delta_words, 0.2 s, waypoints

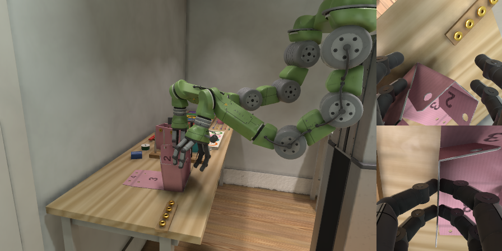R -31 362 1023, 0 100 0, -12 0 -99, 0, tips 19 -6 145, 18 5 146, -18 3 145, -18 -8 145. L 12 359 818, -28 94 -20, -76 -34 -55, 84, tips 18 50 147, 18 -50 147, -18 -50 146, -18 50 147. Base. Camera 487, 1 25 97, 100 -2 0

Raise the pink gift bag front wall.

R right 1 down 4 away 1 tipaway 0 open 1t500530480i500459468m500461470r500541466 L left 12 down 5 tipaway 4 cw 1 tipright 6 open 1t500500500i500500500m500500501r500500500 B500500500
